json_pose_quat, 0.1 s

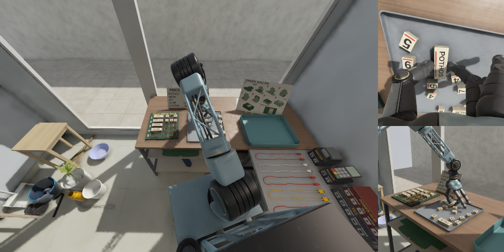R 764 -162 33, -1 -3 -100, -20 -98 3, 28, tips 0 -28 176, 30 119 162, 0 24 178, -30 117 163. Camera 13 181 908, 60 -18 -78, -29 -96 0
{"arm": {"position": [0.764, -0.162, 0.033], "rotation": [0.015, 0.995, -0.098, -0.003], "gripper": 0.028, "thumb": [0.000, -0.028, 0.176], "index": [0.030, 0.119, 0.162], "middle": [0.000, 0.024, 0.178], "ring": [-0.030, 0.117, 0.163]}}

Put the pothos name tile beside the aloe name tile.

{"arm": {"gripper": 0.014, "thumb": [0.000, -0.025, 0.175], "index": [0.030, 0.115, 0.164], "middle": [0.000, 0.019, 0.177], "ring": [-0.030, 0.114, 0.166]}}
